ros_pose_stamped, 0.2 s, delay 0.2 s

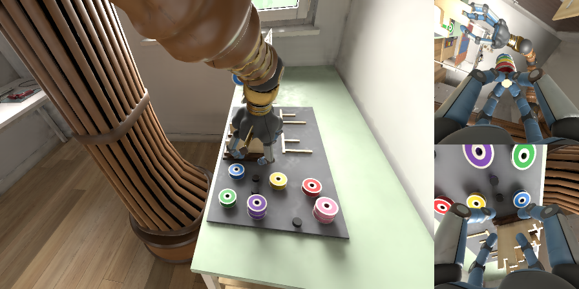R 475 -211 149, -5 21 -98, -47 86 21, 68, tips 0 -44 178, 44 1 178, 0 44 179, -44 0 179. L 441 35 337, -5 -100 3, 95 -4 31, 16, tips 0 18 178, 17 0 178, 0 -18 178, -18 0 178. Base. Camera 470 -690 602, -17 73 -66, 99 13 -11
right_pose: {position: {x: 0.4747, y: -0.2108, z: 0.1488}, orientation: {x: -0.246, y: 0.963, z: 0.108, w: 0.001}}
right_gripper: {position: 0.0680}
right_thumb: {thumb_x: 0.0000, thumb_y: -0.0438, thumb_z: 0.1784}
right_index: {index_x: 0.0436, index_y: 0.0005, index_z: 0.1783}
right_middle: {middle_x: 0.0002, middle_y: 0.0437, middle_z: 0.1786}
right_ring: {ring_x: -0.0439, ring_y: 0.0003, ring_z: 0.1789}
left_pose: {position: {x: 0.4412, y: 0.0346, z: 0.3374}, orientation: {x: 0.575, y: 0.396, z: -0.434, w: 0.570}}
left_gripper: {position: 0.0159}
left_thumb: {thumb_x: 0.0000, thumb_y: 0.0178, thumb_z: 0.1781}
left_index: {index_x: 0.0174, index_y: 0.0000, index_z: 0.1779}
left_middle: {middle_x: -0.0001, middle_y: -0.0177, middle_z: 0.1782}
left_ring: {ring_x: -0.0180, ring_y: -0.0001, ring_z: 0.1784}
base: {forward: 0.0000, left: 0.0000, turn_left: 0.000}

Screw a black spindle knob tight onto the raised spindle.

right_pose: {position: {x: 0.4824, y: -0.2174, z: 0.0833}, orientation: {x: -0.275, y: 0.961, z: 0.000, w: 0.001}}
right_gripper: {position: 0.0681}
right_index: {index_x: 0.0444, index_y: 0.0005, index_z: 0.1781}
right_middle: {middle_x: 0.0003, middle_y: 0.0439, middle_z: 0.1787}
right_ring: {ring_x: -0.0437, ring_y: 0.0003, ring_z: 0.1793}
left_pose: {position: {x: 0.4417, y: 0.0358, z: 0.3374}, orientation: {x: 0.564, y: 0.410, z: -0.450, w: 0.558}}
left_gripper: {position: 0.0013}
left_thumb: {thumb_x: 0.0010, thumb_y: 0.0039, thumb_z: 0.1701}
left_index: {index_x: -0.0073, index_y: -0.0001, index_z: 0.1622}
left_middle: {middle_x: 0.0020, middle_y: 0.0034, middle_z: 0.1661}
left_ring: {ring_x: 0.0034, ring_y: -0.0021, ring_z: 0.1659}
base: {forward: 0.0000, left: -0.0002, turn_left: 0.000}
